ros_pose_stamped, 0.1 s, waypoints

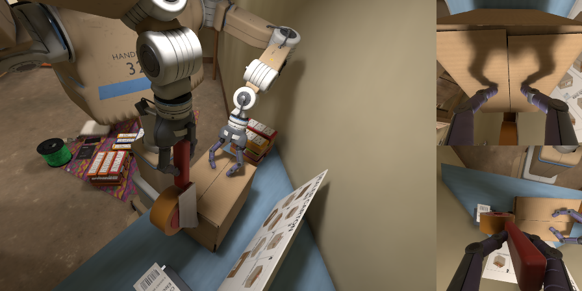R 355 -173 400, 0 -3 -100, -15 99 -3, 16, tips 0 -8 146, 0 24 146. L 352 2 234, 7 -47 -88, 99 15 0, 40, tips 0 28 146, 0 -28 146. Base. Camera 579 -340 741, -42 58 -70, 76 64 7
right_pose: {position: {x: 0.3554, y: -0.1729, z: 0.4001}, orientation: {x: 0.074, y: -0.997, z: 0.016, w: 0.002}}
right_gripper: {position: 0.0156}
right_thumb: {thumb_x: 0.0000, thumb_y: -0.0083, thumb_z: 0.1462}
right_index: {index_x: 0.0000, index_y: 0.0239, index_z: 0.1460}
left_pose: {position: {x: 0.3515, y: 0.0019, z: 0.2342}, orientation: {x: 0.632, y: 0.735, z: -0.159, w: 0.188}}
left_gripper: {position: 0.0397}
left_thumb: {thumb_x: 0.0000, thumb_y: 0.0283, thumb_z: 0.1459}
left_index: {index_x: 0.0000, index_y: -0.0280, index_z: 0.1462}
base: {forward: 0.0000, left: 0.0000, turn_left: 0.000}

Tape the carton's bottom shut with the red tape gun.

right_pose: {position: {x: 0.3496, y: -0.1680, z: 0.4264}, orientation: {x: 0.079, y: -0.997, z: 0.000, w: 0.000}}
right_gripper: {position: 0.0005}
right_thumb: {thumb_x: 0.0000, thumb_y: 0.0185, thumb_z: 0.1299}
right_index: {index_x: 0.0000, index_y: -0.0121, index_z: 0.1271}
left_pose: {position: {x: 0.3510, y: 0.0019, z: 0.2284}, orientation: {x: 0.633, y: 0.735, z: -0.158, w: 0.185}}
left_gripper: {position: 0.0403}
left_thumb: {thumb_x: 0.0000, thumb_y: 0.0291, thumb_z: 0.1459}
left_index: {index_x: 0.0000, index_y: -0.0290, index_z: 0.1482}
base: {forward: 0.0000, left: 0.0001, turn_left: 0.000}
